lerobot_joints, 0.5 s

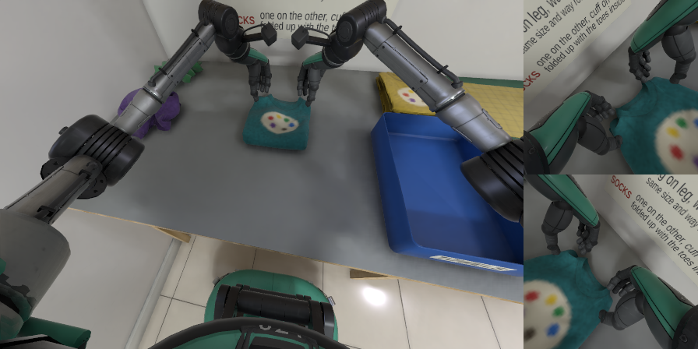R joints 84 21 -59 74 54 -73 27, 679 -35 51, -9 7 -99, 94 33 -6, 41, tips 15 19 124, 21 75 125, 4 75 125, -12 75 122, -28 78 109. L joints 78 24 -46 74 52 -77 16, 688 102 50, -10 -7 -99, -94 34 7, 41, tips 15 -19 125, 21 -75 125, 4 -75 125, -12 -76 122, -27 -78 109. Torso joints 139. Base. Head 9 43. Camera 193 13 379, 51 11 -85, 15 -99 -4
{"right_j1.pos": 84.3, "right_j2.pos": 20.7, "right_j3.pos": -58.7, "right_j4.pos": 73.8, "right_j5.pos": 54.1, "right_j6.pos": -72.9, "right_j7.pos": 26.7, "right_grip.pos": 43, "right_thumb_x.pos": 15.1, "right_thumb_y.pos": 18.6, "right_thumb_z.pos": 124.3, "right_index_x.pos": 21.1, "right_index_y.pos": 75.0, "right_index_z.pos": 125.3, "right_middle_x.pos": 3.9, "right_middle_y.pos": 74.9, "right_middle_z.pos": 125.0, "right_ring_x.pos": -12.5, "right_ring_y.pos": 75.5, "right_ring_z.pos": 121.8, "right_little_x.pos": -27.8, "right_little_y.pos": 77.6, "right_little_z.pos": 108.8, "left_j1.pos": 78.1, "left_j2.pos": 23.8, "left_j3.pos": -46.4, "left_j4.pos": 73.6, "left_j5.pos": 52.2, "left_j6.pos": -76.8, "left_j7.pos": 15.7, "left_grip.pos": 43, "left_thumb_x.pos": 14.8, "left_thumb_y.pos": -18.8, "left_thumb_z.pos": 124.6, "left_index_x.pos": 21.0, "left_index_y.pos": -75.2, "left_index_z.pos": 125.1, "left_middle_x.pos": 4.0, "left_middle_y.pos": -75.4, "left_middle_z.pos": 125.4, "left_ring_x.pos": -12.4, "left_ring_y.pos": -75.7, "left_ring_z.pos": 121.8, "left_little_x.pos": -27.0, "left_little_y.pos": -77.8, "left_little_z.pos": 109.2, "t1.pos": 139.3, "forward.pos": 0.0, "left.pos": 0.0, "turn_left.pos": 0.0, "pan.pos": 8.7, "tilt.pos": 43.0}

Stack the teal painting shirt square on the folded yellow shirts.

{"right_j1.pos": 82.1, "right_j2.pos": 20.3, "right_j3.pos": -59.3, "right_j4.pos": 72.7, "right_j5.pos": 52.8, "right_j6.pos": -70.3, "right_j7.pos": 26.3, "right_grip.pos": 43, "right_thumb_x.pos": 15.3, "right_thumb_y.pos": 18.9, "right_thumb_z.pos": 124.2, "right_index_x.pos": 21.0, "right_index_y.pos": 75.0, "right_index_z.pos": 125.3, "right_middle_x.pos": 3.9, "right_middle_y.pos": 75.0, "right_middle_z.pos": 124.9, "right_ring_x.pos": -12.4, "right_ring_y.pos": 75.6, "right_ring_z.pos": 121.8, "right_little_x.pos": -27.7, "right_little_y.pos": 77.8, "right_little_z.pos": 108.8, "left_j1.pos": 75.8, "left_j2.pos": 23.9, "left_j3.pos": -46.8, "left_j4.pos": 73.3, "left_j5.pos": 51.3, "left_j6.pos": -74.3, "left_j7.pos": 15.3, "left_grip.pos": 43, "left_thumb_x.pos": 14.9, "left_thumb_y.pos": -18.6, "left_thumb_z.pos": 124.6, "left_index_x.pos": 20.9, "left_index_y.pos": -75.2, "left_index_z.pos": 125.1, "left_middle_x.pos": 4.0, "left_middle_y.pos": -75.4, "left_middle_z.pos": 125.3, "left_ring_x.pos": -12.4, "left_ring_y.pos": -75.9, "left_ring_z.pos": 121.8, "left_little_x.pos": -27.0, "left_little_y.pos": -78.0, "left_little_z.pos": 109.2, "t1.pos": 139.3, "forward.pos": -0.1, "left.pos": 0.0, "turn_left.pos": 0.0, "pan.pos": 8.5, "tilt.pos": 43.0}
